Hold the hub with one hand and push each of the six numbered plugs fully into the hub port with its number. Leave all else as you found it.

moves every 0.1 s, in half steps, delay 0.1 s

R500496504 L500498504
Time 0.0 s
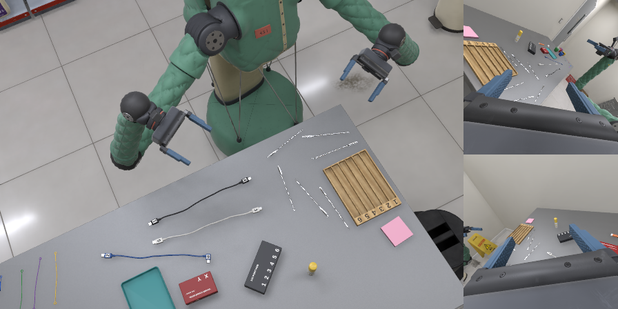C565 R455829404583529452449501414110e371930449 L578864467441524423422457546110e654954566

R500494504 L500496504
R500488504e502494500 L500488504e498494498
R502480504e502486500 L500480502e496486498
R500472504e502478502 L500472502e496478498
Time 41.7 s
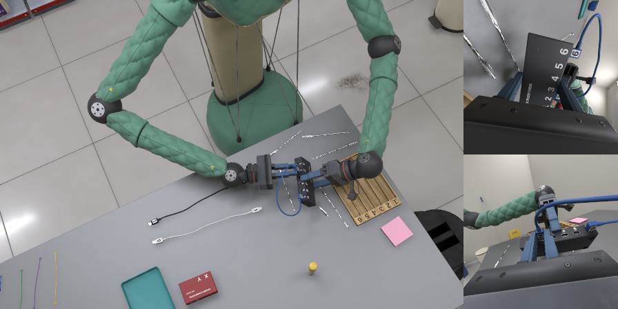C565 R528896411600493503502497400015e365875471 L536905403413549495451413500070e614889529

R508512504498500506500
R504506502
R496490502502500506500
R490476500504500504500
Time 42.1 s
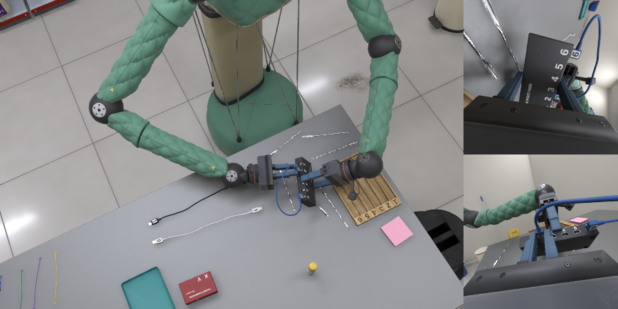C565 R529896412600493503503497400015e365875471 L536906403413549495451413501069e614889529

R492478500504498502500
hold
hold
hold
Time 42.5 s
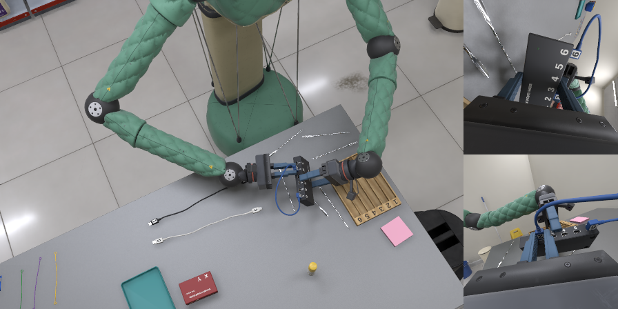C565 R527894411600495504504499400015e363871469 L534903403412546495454411499069e614889529

R498494502500500500510
hold
hold
hold
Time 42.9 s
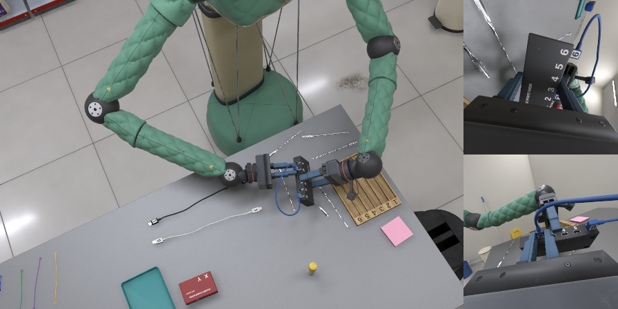C565 R527893411600495504504500400025e363871469 L535904403412546495454411499069e613889529

hold
hold
R494496502
R484496502
R464498501
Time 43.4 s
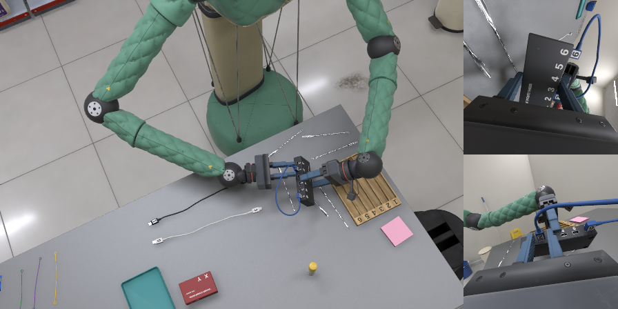C565 R526893411600495504504500400025e363871469 L535904403412547495453412499069e614889529

R442502497
R424502488506500502500
R409504476518500508500e458436499
R415506470536498515500e463408473
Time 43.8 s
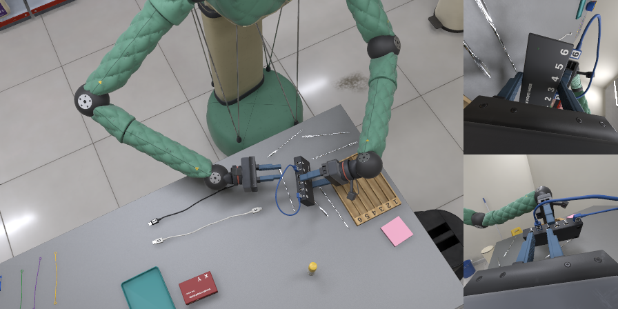C565 R512894409600496504504503400025e356865473 L535904403412547495453412499069e614889529

R439508471556498521500e479394450
R463508475567500526500
R474506479569504530500
R478506483569508532500 L502494504
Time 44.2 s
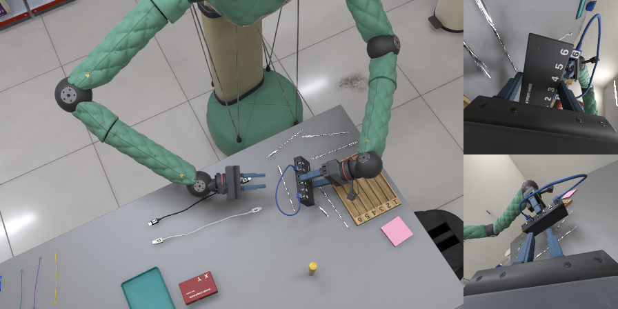C565 R500897402599511506500545411025e349842465 L535904403412547495453412499069e614889529

R480506486567510530500
R482504484567512530500
R486504486565516531500
R488506486563520531500
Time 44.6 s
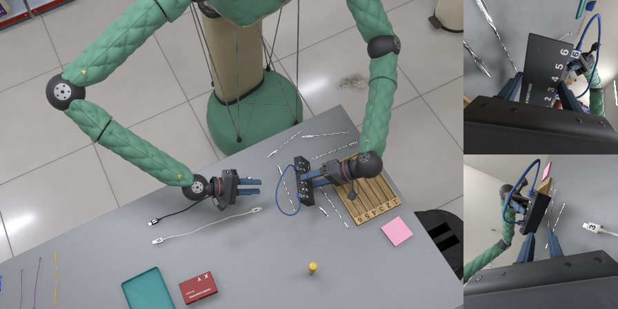C565 R496899398595530508479581445025e350826457 L535904403412547495453412499069e614889529

R488506488561522531500 L500496502
R490506486561524531500
R492504488559526531500
R492506490557528533500
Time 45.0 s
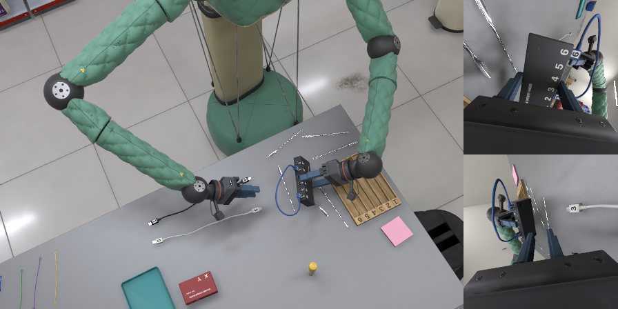C565 R494901394588546511454588490025e351820454 L535904403412547495453412499069e614889529

R492506488555532533500
R494506488553536533500
R494506488553540535500
R494506486551540535500
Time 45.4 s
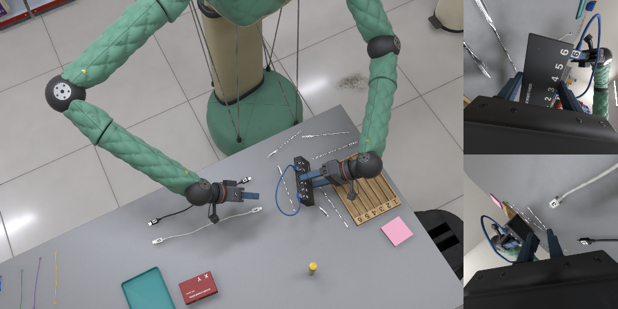C565 R492903391578562512438570537025e353818452 L535904403412547495453412499069e614889529

R494506486551544535500
R496508488549548535500
R498510488545550537500
R500510488541550535500
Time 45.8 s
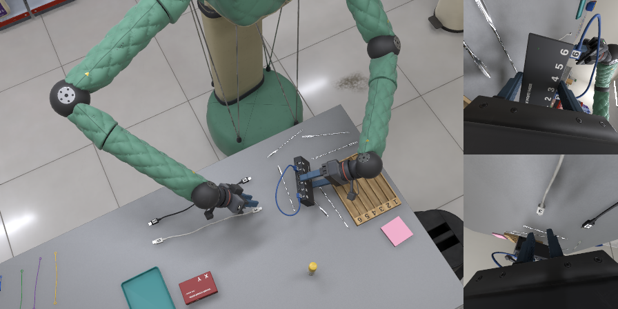C565 R491906388564576514445532577025e357819448 L535904403412547495453412499069e614889529

R500510490535546529500
R504510492527536523500
R508512496516524518500
R510510498508512510500
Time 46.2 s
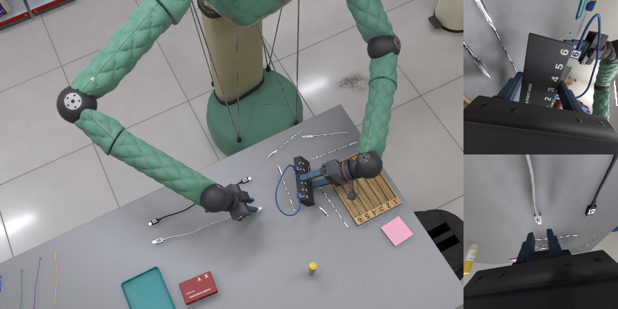C565 R491909385552584515468503595025e361822444 L535904403412547495453412499069e614889529

R508506502
R504502504500502500500
R500498504
hold
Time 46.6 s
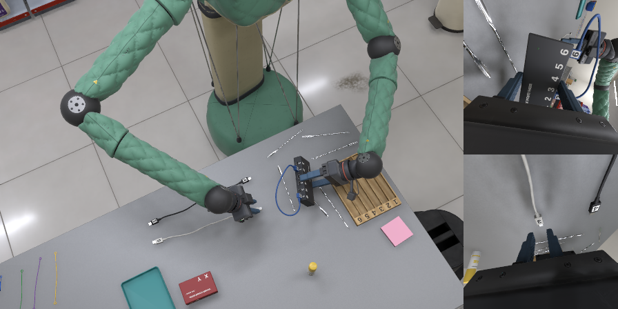C565 R492911385551585516471500596025e363824443 L535904403412547495453412499069e614889529

hold
hold
R496508502
R490520500500502500500
R486528500
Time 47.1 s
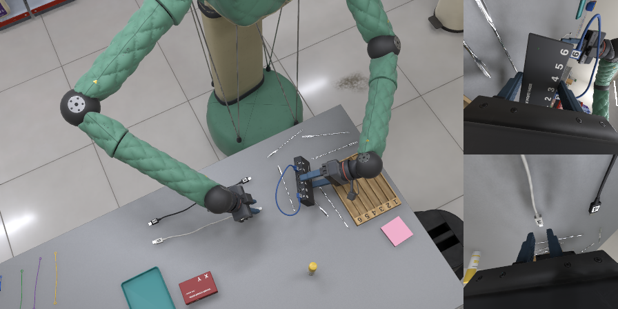C565 R492911384551585515471500596025e363824443 L535904403412547495453412499069e614889529

R486530500498502500500
R492526502
R496520502
R500510502
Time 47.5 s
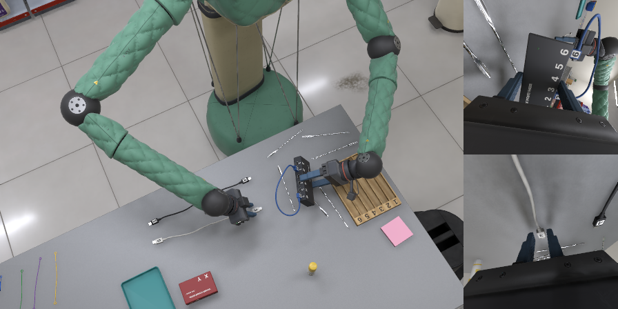C565 R489918384551585514472500596025e363826443 L535904403412547495453412499069e614889529

hold
hold
R500498502500500500475
hold
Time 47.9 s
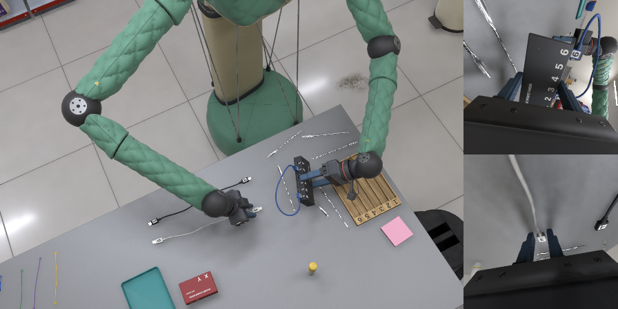C565 R489920384551585514472500596025e363826443 L535904403412547495453412499069e614889529

hold
hold
hold
hold
R502478504
